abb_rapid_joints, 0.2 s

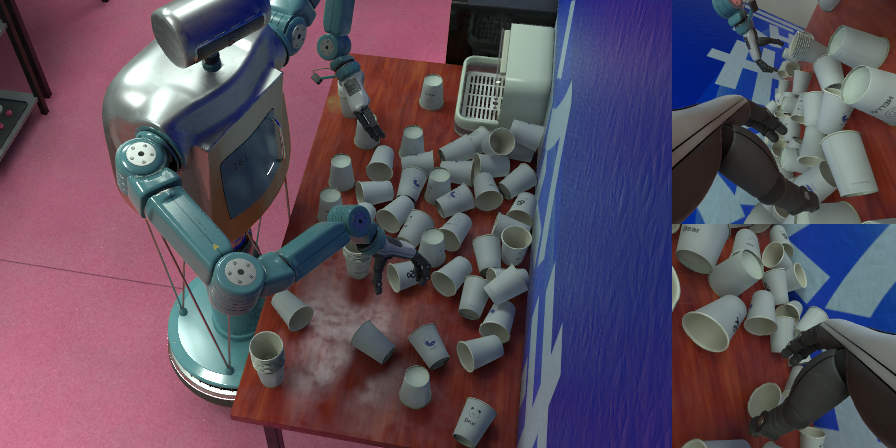R joints 84 23 -96 100 -140 62 -147, 530 -29 131, 24 -26 -93, 63 77 -6, 81, tips 15 -1 124, 21 95 126, 4 95 125. L joints 13 114 -87 144 92 44 -68, 247 353 141, 50 13 -86, -61 75 -24, 79, tips 16 1 125, 21 -93 126, 4 -94 126. Torso joints 298. Base. Camera 977 -943 1614, -34 52 -78, 85 52 -3
T_ROB_R: MoveAbsJ [83.7,22.6,-95.9,99.6,-140.3,61.7,-147.3], vmax, fine, tool0;
T_ROB_R: g_MoveTo 81.2;
T_ROB_R: Set_thumb [15.4,-1.2,124.3];
T_ROB_R: Set_index [21.0,95.2,125.6];
T_ROB_R: Set_middle [3.8,94.9,125.2];
T_ROB_L: MoveAbsJ [12.9,114.2,-86.5,143.5,92.4,43.7,-68.0], vmax, fine, tool0;
T_ROB_L: g_MoveTo 79.3;
T_ROB_L: Set_thumb [15.6,0.5,124.6];
T_ROB_L: Set_index [21.1,-93.5,125.7];
T_ROB_L: Set_middle [3.7,-94.0,125.8];
Set_torso [297.9];
Set_base [0.0,0.0,0.0];

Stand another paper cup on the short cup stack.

T_ROB_R: MoveAbsJ [84.0,21.2,-98.0,93.3,-141.6,58.6,-152.0], vmax, fine, tool0;
T_ROB_R: Set_index [20.9,95.4,125.6];
T_ROB_R: Set_middle [3.8,94.7,125.2];
T_ROB_L: MoveAbsJ [14.8,106.1,-79.5,143.9,107.9,36.4,-72.0], vmax, fine, tool0;
T_ROB_L: g_MoveTo 79.4;
T_ROB_L: Set_index [21.1,-93.7,125.7];
T_ROB_L: Set_middle [3.7,-94.2,125.8];
Set_base [-0.1,0.0,0.0];
